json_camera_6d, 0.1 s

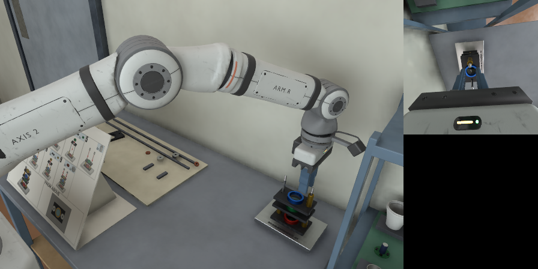R 254 121 736, 0 87 50, -67 37 -65, 23. Base. Camera 629, 0 -86 -51
{"arm": {"position": [0.254, 0.121, 0.736], "rotation": [0.745, 0.333, -0.578, -0.667, 0.372, -0.645], "gripper": 0.023}, "base": [0.000, 0.000, 0.000]}

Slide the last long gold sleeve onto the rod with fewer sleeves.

{"arm": {"position": [0.224, 0.081, 0.740], "rotation": [0.745, 0.334, -0.578, -0.668, 0.371, -0.646], "gripper": 0.023}, "base": [0.000, 0.000, 0.000]}
